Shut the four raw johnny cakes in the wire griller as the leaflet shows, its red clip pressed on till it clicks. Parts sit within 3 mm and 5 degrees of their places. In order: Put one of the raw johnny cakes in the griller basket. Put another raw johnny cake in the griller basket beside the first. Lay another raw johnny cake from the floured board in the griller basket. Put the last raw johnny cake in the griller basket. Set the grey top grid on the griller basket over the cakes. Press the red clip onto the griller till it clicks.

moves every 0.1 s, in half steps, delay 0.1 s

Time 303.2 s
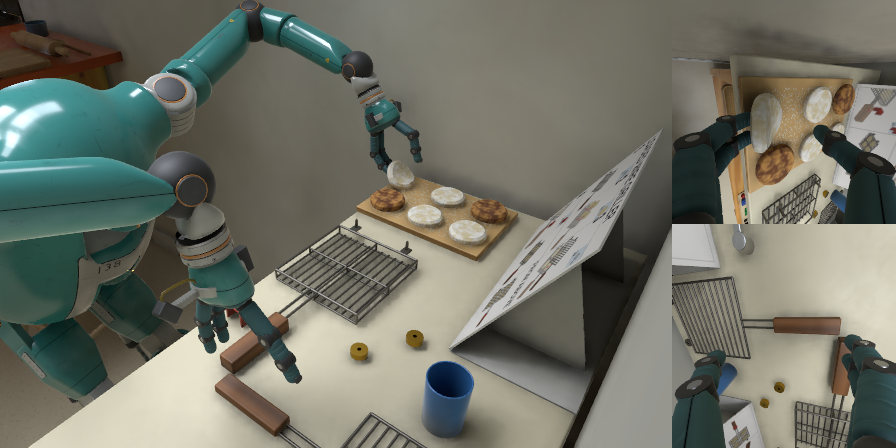C534 R475623362525596487426527561126t500425646i512574647m488574647e395556335 L541634513544582464563443447061t500540645i512461647m488461647e453571574

L510492491515500518500t500489500i500512500m500512500
L510496491515500518500t500488500i500512500m500512500
L509498493515500518500t500498500i500502500m500502500
L509502493514500516500t500498499i500502499m500502499
L507508492512500515500t500499500i500501500m500501500
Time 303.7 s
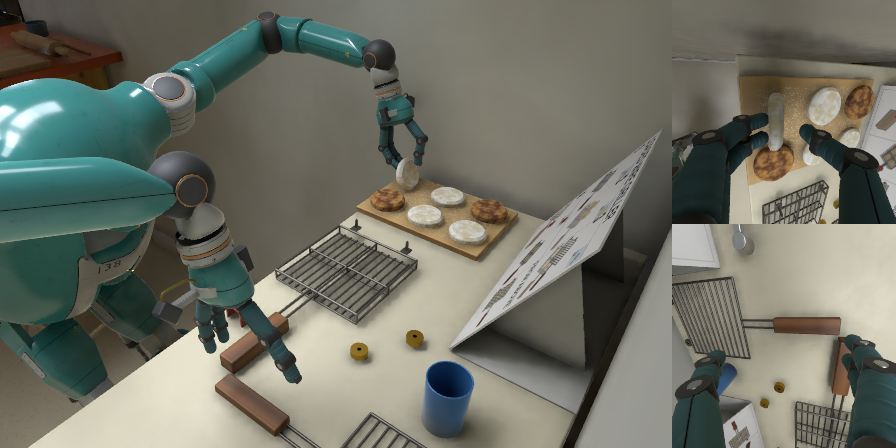C534 R475623362525596487426527561126t500425646i512574647m488574647e395556335 L543632512529593476571462441032t500525646i512476647m488476647e465577568

L506514494510500512500t500497500i500503500m500503500
L506520494507500509500
L506522496t500498500i500503500m500503500
L505522498
L503514499t500499500
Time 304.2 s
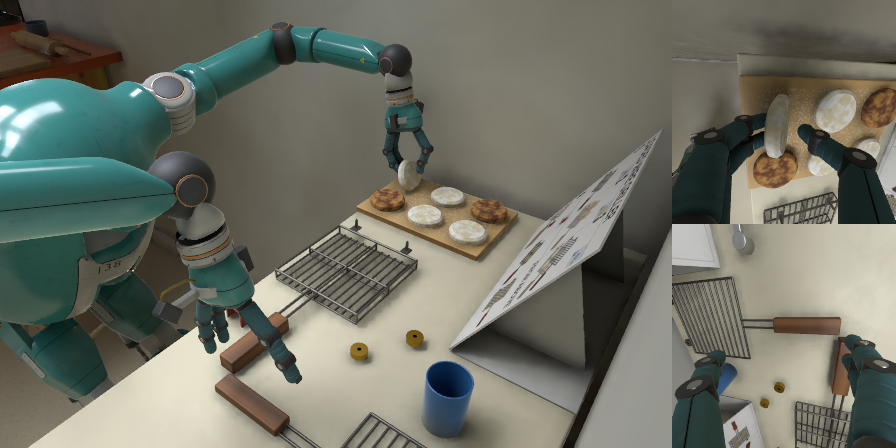C534 R475623362525596487426527561126t500425646i512574647m488574647e395556335 L545636510520597483574474438029t500524645i512478647m488478647e472581563

Lt500499500i500501500m500501500
hold
hold
hold
Lt500497500i500503500m500504500
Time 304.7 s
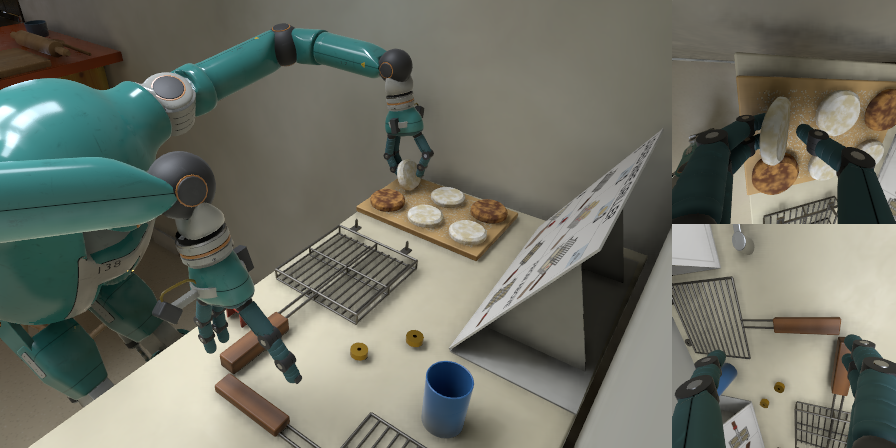C534 R475623362525596487426527561126t500425646i512574647m488574647e395556335 L545638510520597483574474438026t500522645i512479647m488479647e472582563

Lt500496500i500505500m500505500
Lt500496500i500505500m500505500
Lt500496500i500505500m500505500
Lt500496500i500504500m500505500
Lt500496500i500503500
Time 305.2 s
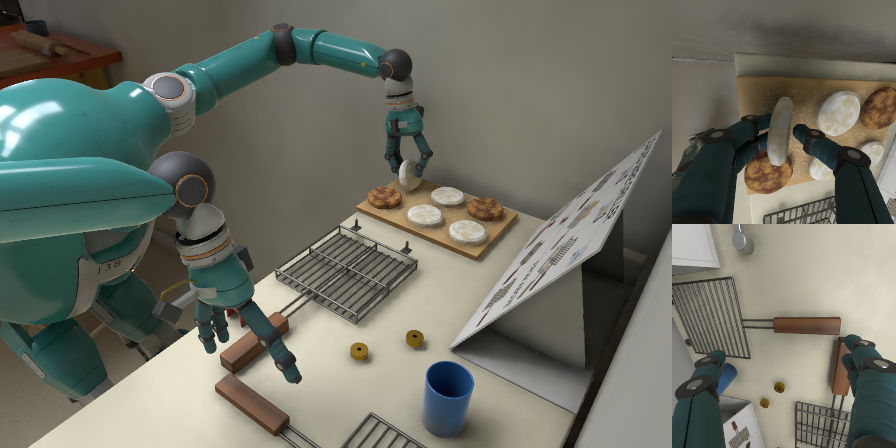C534 R475623362525596487426527561126t500425646i512574647m488574647e395556335 L545638510520597483574474438017t500518645i512484647m488484647e472581563

Lt500499500
Lt500499499i500502499m500502499
hold
hold
Lt500498500
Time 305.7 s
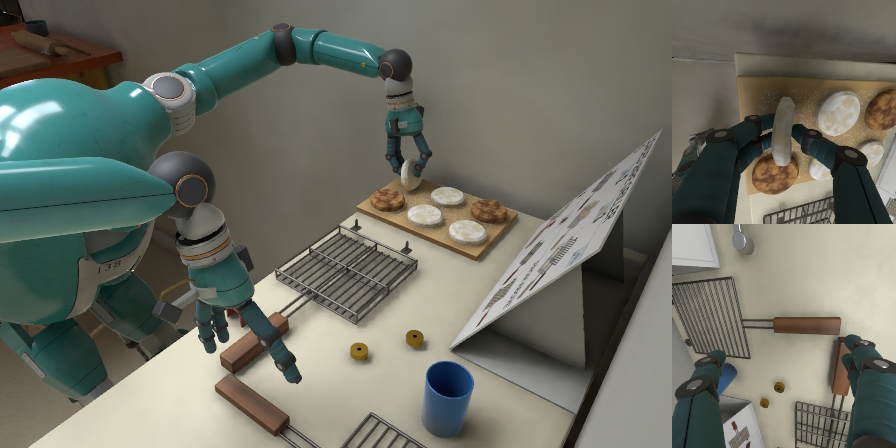C534 R475623362525596487426527561126t500425646i512574647m488574647e395556335 L545638510520597483574474438011t500516645i512487646m488488646e472581563

Li500501500
hold
L500498500t500499500
L499482502497504497500
L497464501490510492500
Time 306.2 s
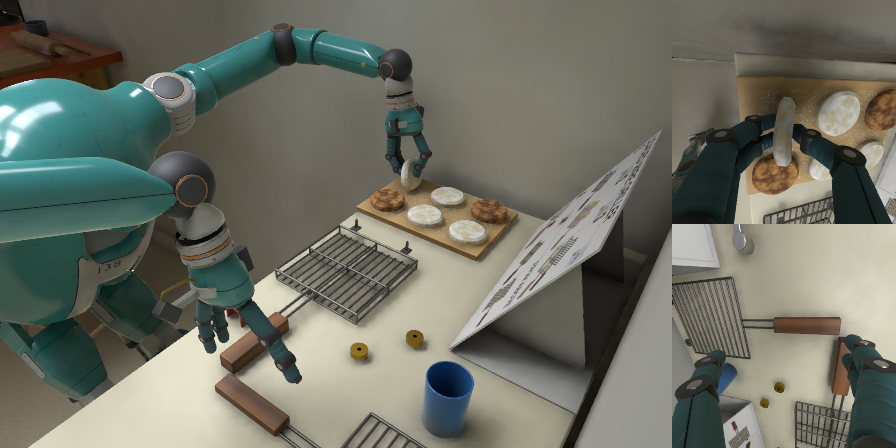C534 R475623362525596487426527561126t500425646i512574647m488574647e395556335 L545638510520597483574474438010t500515645i512488646m488488646e472581563

L494450498487518489500
L488448491485524488500
L478460473486530491500
L468478452489534496500
L460492441492536499500
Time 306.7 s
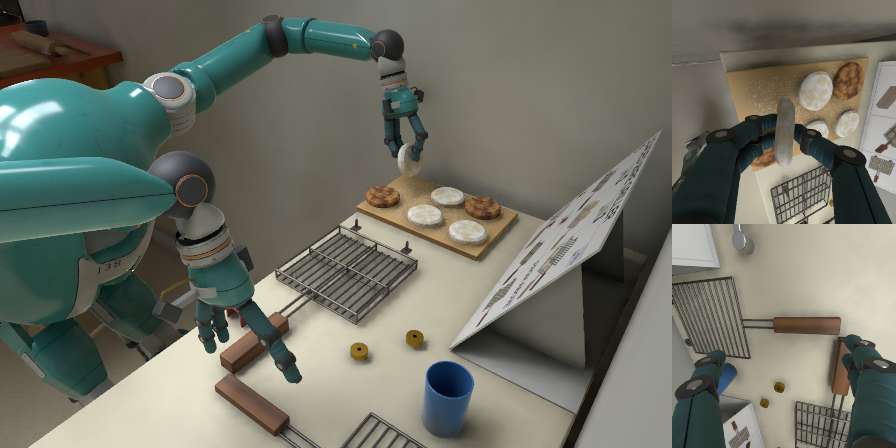C534 R474623362525596487426527561126t500425646i512574647m488574647e395556335 L541626506523592467557460428010t500515645i512488646m488488646e466577567

L459496436492536499500
L457498436492538499500
L459498436492538499500
L457498436494538500500
L459496436494536500500
